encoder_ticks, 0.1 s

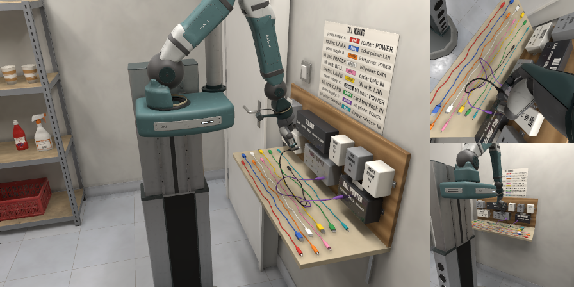R joints -89 38 129 -8 -82, 99 425 1105, 60 20 -77, -78 34 -52, 0, tips 18 35 106, 18 56 108, 6 45 62. Torso joints 936. Base. Camera 1160 -67 1664, -89 17 -41, 21 98 -3
1036,2475,3511,1959,1118,0,18,35,106,18,56,108,6,45,62,936,0,0,2048

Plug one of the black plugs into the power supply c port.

986,2497,3485,1990,1068,0,18,41,104,20,49,104,6,45,62,936,0,0,2048
